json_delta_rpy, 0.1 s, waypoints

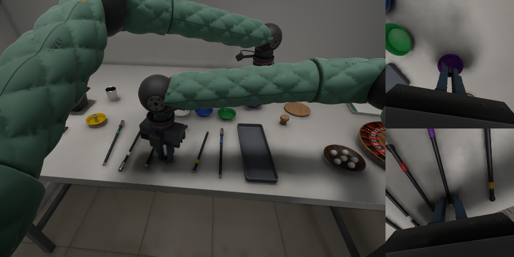R 532 197 12, 0 0 -100, -12 -99 0, 20. L 889 -48 51, 0 0 -100, 87 -49 0, 11. Camera 147 21 461, 75 18 -64, 24 -97 0

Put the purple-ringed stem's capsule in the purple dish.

{"right": {"position": {"x": -0.1, "y": 0.2, "z": 30.0}, "rotation": {"roll": 0.2, "pitch": -0.2, "yaw": -0.1}}, "left": {"position": {"x": 0.0, "y": 0.4, "z": -14.1}, "rotation": {"roll": 0.1, "pitch": 0.0, "yaw": 0.5}, "grip": 0.00}}
